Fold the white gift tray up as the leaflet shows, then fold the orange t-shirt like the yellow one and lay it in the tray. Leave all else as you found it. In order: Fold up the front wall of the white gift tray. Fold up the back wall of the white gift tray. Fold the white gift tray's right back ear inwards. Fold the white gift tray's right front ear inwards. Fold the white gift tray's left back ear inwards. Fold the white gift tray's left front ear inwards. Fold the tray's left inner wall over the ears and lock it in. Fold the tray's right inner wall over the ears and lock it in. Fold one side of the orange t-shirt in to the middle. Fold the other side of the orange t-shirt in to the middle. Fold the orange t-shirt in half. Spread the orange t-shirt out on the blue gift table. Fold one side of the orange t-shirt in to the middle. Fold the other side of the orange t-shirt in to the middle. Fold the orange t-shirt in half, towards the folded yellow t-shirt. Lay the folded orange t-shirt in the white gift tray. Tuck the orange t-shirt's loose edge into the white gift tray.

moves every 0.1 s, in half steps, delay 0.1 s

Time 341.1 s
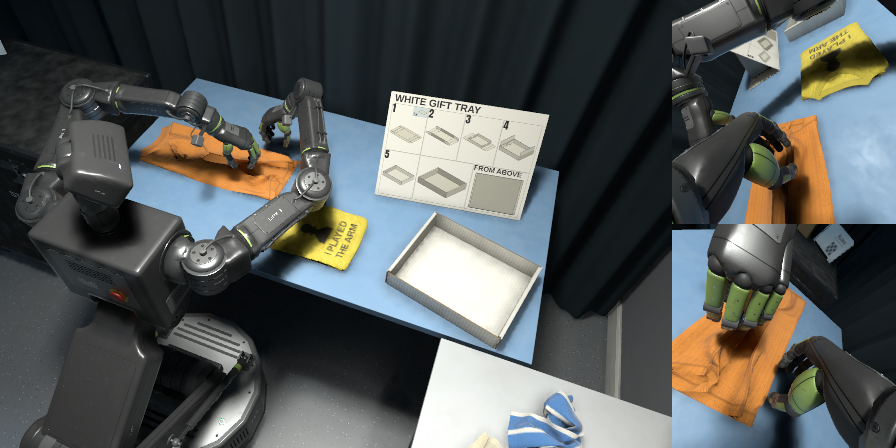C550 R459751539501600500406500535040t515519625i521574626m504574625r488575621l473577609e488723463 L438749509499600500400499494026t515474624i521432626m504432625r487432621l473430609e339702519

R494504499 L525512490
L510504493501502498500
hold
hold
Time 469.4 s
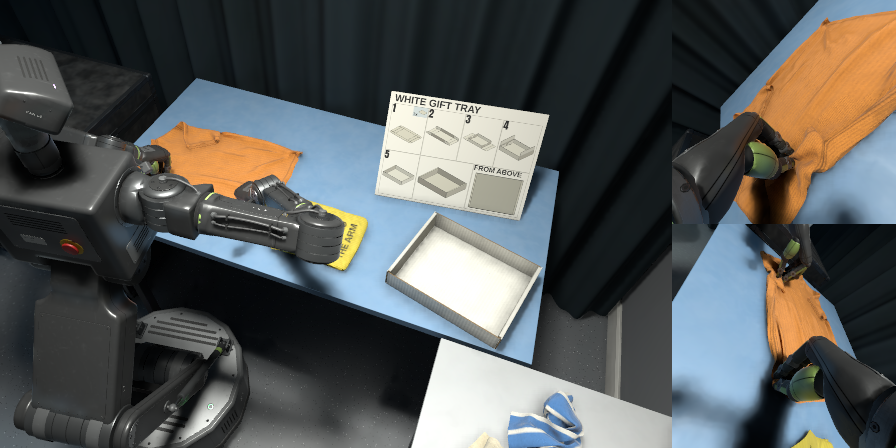C550 R446766480506599512433495574000t514539625i522550626m504552626r488547622l473549609e495688400 L377766513502600504445505416000t514463626i521449626m504449626r487453622l472451609e287714511

Ri497480490 Lm502511494
Li497523489
hold
Lt505460479
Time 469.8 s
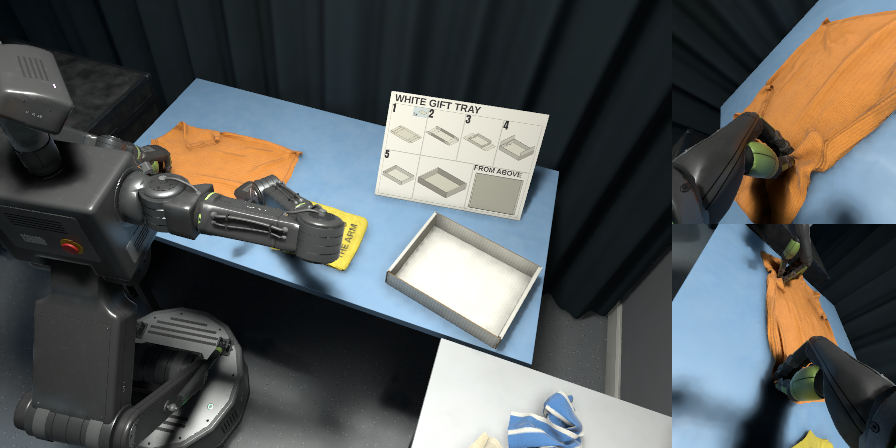C550 R446766480506599512433495574000t513541625i521550625m504553626r488547622l473549609e495688400 L376766513502600504446505416000t515462625i522448626m505449626r487453622l472451609e287714511

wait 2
L498500499
R500496500498502499500 L498496499500502500500
R500488500497502501500 L500490500
R499480502496504500500t507537480 L499482502
R501474503494504499500 L499478502498502499500
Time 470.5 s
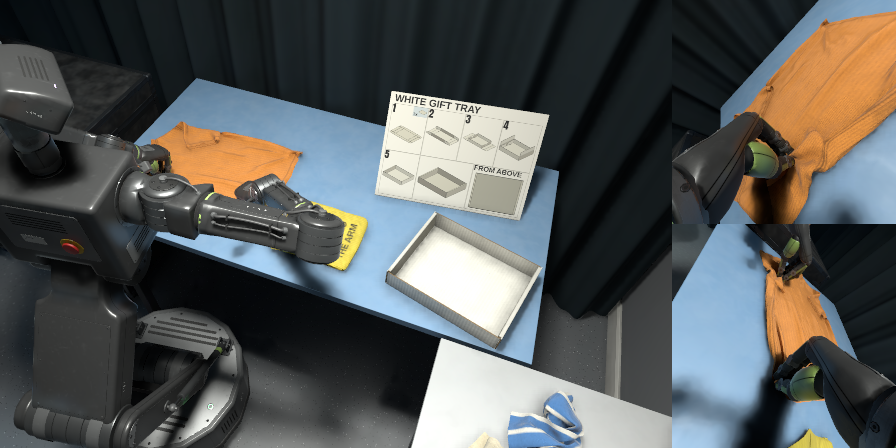C550 R446765480505599511434496575000t513541625i521550625m504553626r488547622l473549609e495688399 L377765513502600504445505417000t515462625i522448626m505449626r487453622l472451609e287713511

R502472501494506499500 L499476502497504501500
R502472501493508501500 L500476504497504501500
R503472504493510501500 L503474508497504501500
R506470507492512498500 L505474513499504502500
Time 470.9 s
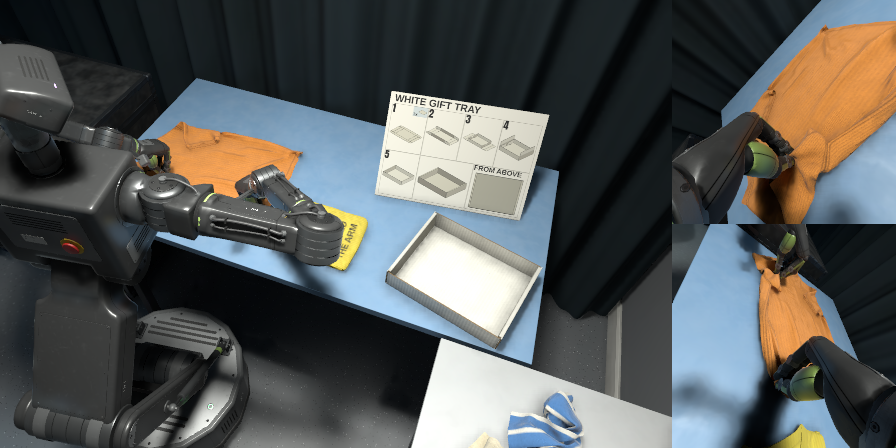C550 R447760481506600506437499578000t513541625i521550625m504553626r488547622l473549609e495688398 L377760514502600503443503418000t515462625i522448626m505449626r487453622l472451609e287710512

R507468510490514498500 L506476516499506502500
R507468512488514497500 L509478519497506501500
R507470512488514497500 L509478519497506501500
R507476510491512496500 L507482514
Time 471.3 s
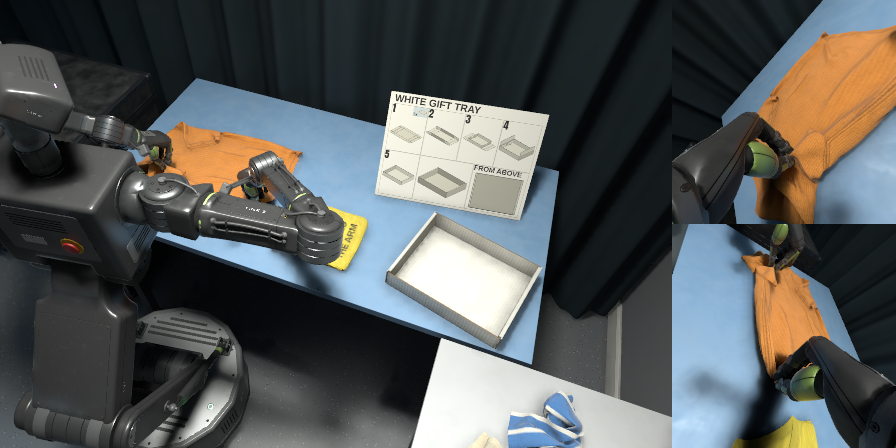C550 R448753482507600498445506583000t513541625i521550625m504553626r488547622l473549609e496688400 L379756517501600501440501420000t515462625i522448626m505449626r487453622l472451609e287705514

R503484504495508497500 L505488509499502502500
Rm501486493
R498496499500502500500
L496498498
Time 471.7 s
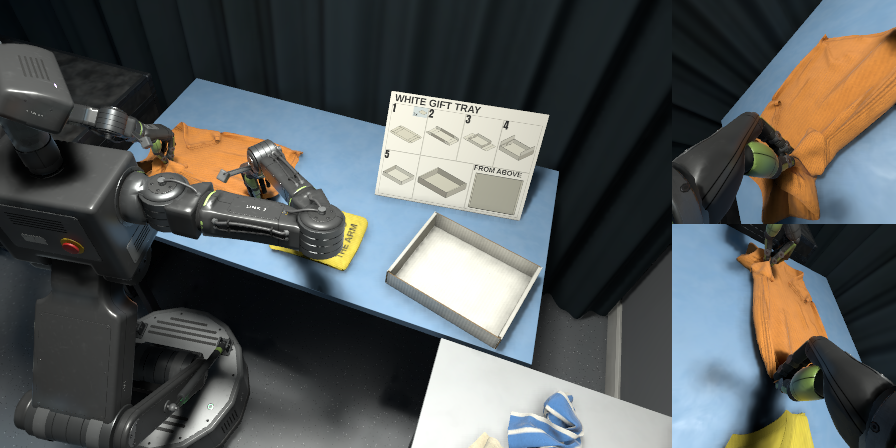C550 R450750484508599493451510586000t512541625i521550625m503553626r488547622l473549609e496688403 L380753520500600500438500422000t515462625i522448626m505449626r487453622l472451609e288703514

hold
R498498499t508536480
hold
hold
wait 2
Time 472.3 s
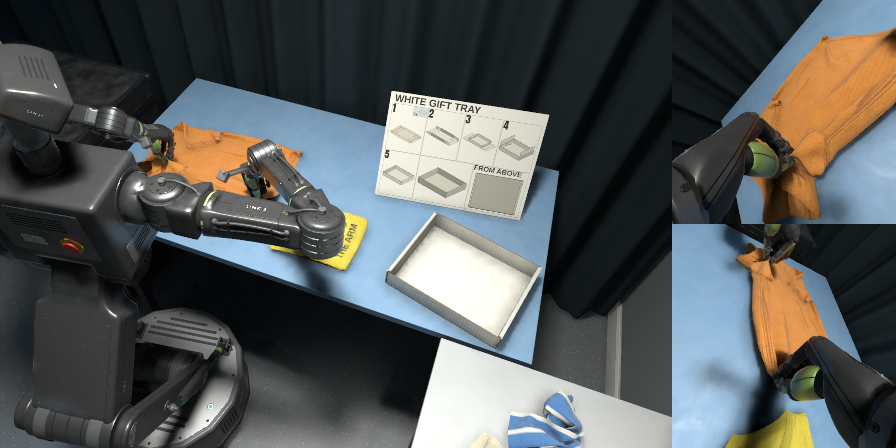C550 R450750484508599492451510587000t512543624i521550625m501552626r488547622l473549609e496688403 L380753520500600500438500421000t515462625i522448626m505449626r487453622l472451609e288703514

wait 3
L498498499
hold
hold
L497502496
L494506493
L491512487501498498500
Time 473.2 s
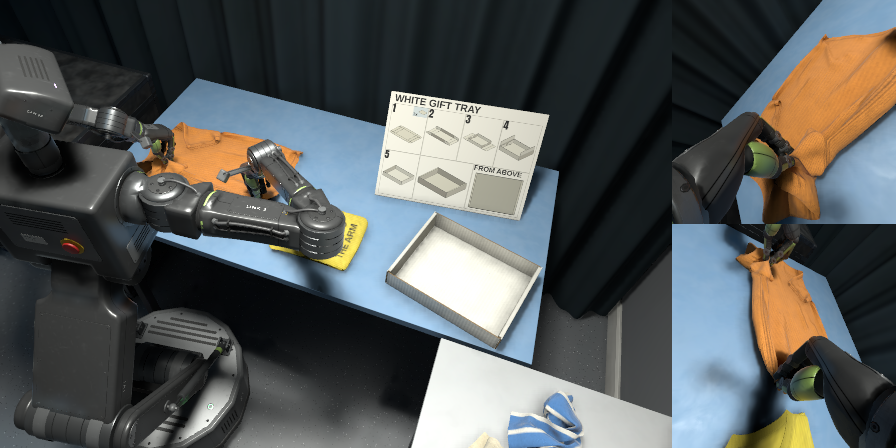C550 R450750484508599493451510587000t512543624i521550625m501552626r488547622l473549609e496688403 L380753520500600500438500421000t515462625i522448626m505449626r487453622l472451609e288703514

L490516484501494498500
L489520481501494498500
L491522482503496499500
L490522484503496499500
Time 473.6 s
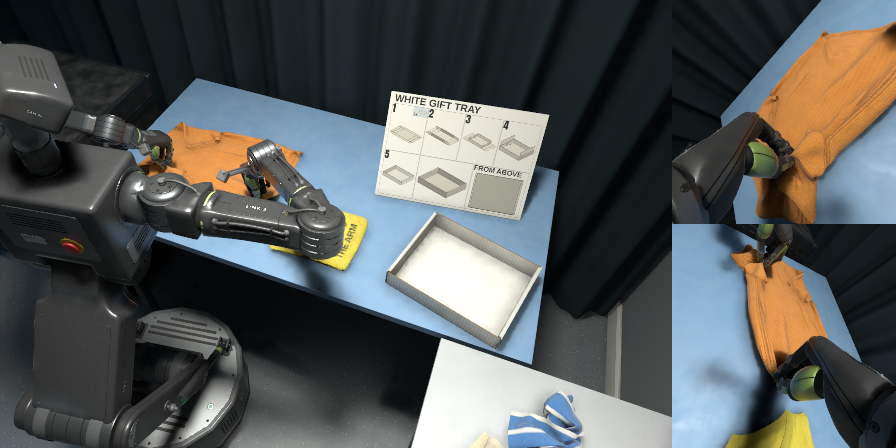C550 R450750484508599493451510587000t512543624i521550625m501552626r488547622l473549609e496688403 L378757517501600501441501420000t515462625i522448626m505449626r487453622l472451609e287706513

L490522484501494498500
L492524485501494498500
L493522488503496499500
L495516491
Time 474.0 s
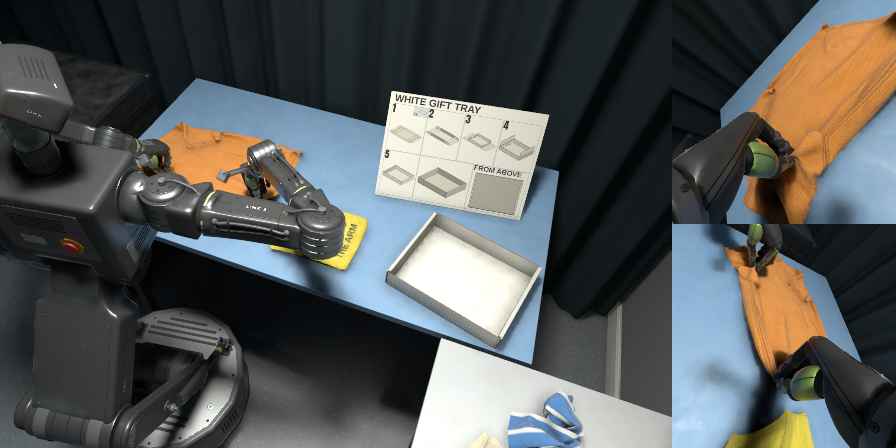C550 R450750484508599493451510587000t512543624i521550625m501552626r488547622l473549609e496688403 L377762514502600502444503417000t515462625i522448626m505449626r487453622l472451609e287711512

L496510494
L497504496
hold
hold
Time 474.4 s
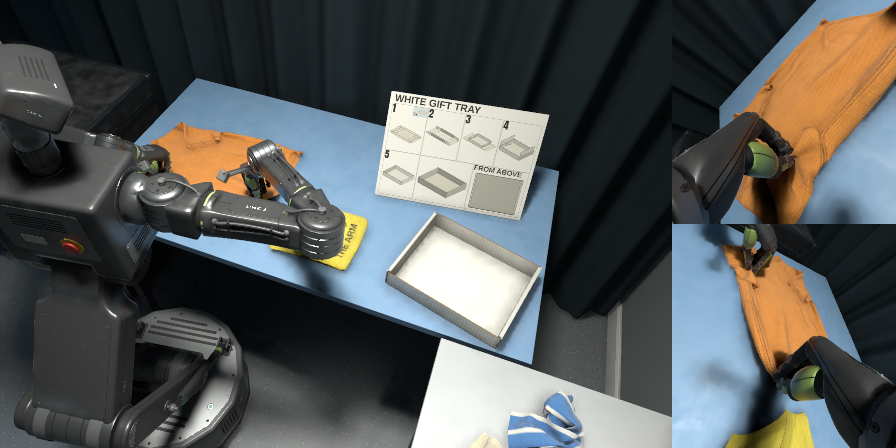C550 R450750484508599493451510587000t512543624i521550625m501552626r488547622l473549609e496688403 L376765513502600503444504417000t515462625i522448626m505449626r487453622l472451609e287713511

L495498496501498498500i497523489
L494498495t503471486i498515493m499505496r500495500l499496501
L494500493500500500500t501492495i499498499m499494498r500491500l499489501
L494500493t500508499i499494498m499489500r499480502l499481501
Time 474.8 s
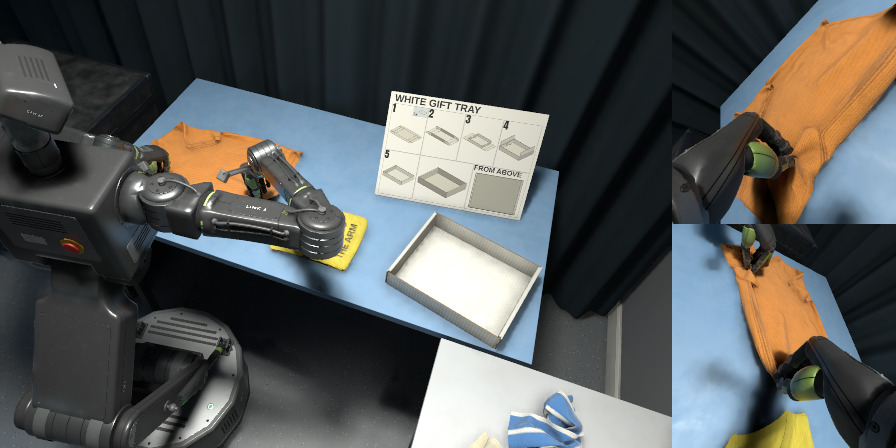C550 R450750484508599493451510587000t512543624i521550625m501552626r488547622l473549609e496688403 L376765512502600504445504416000t515462625i521447626m505448625r487451622l472449610e286713511

L494498493t500511499i500488499m500487500r500486501l500486500
L494498495t500514501i500487499m500490501r501492499l501493499
L494498493t500506500i500492500m500496500r501498498l501498499
L494498493i500499500
